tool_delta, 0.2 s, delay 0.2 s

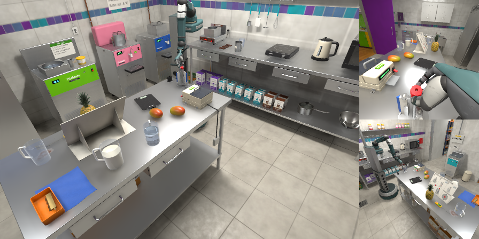R -19 734 1837, 36 81 -47, -79 -1 -61, 13, tips 10 28 123, 17 67 125, 7 45 63. Base. Camera 1823, -3 59 81, 100 5 0

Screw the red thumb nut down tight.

R501501501500500500487t518529489i502476491m500500500 B500500500
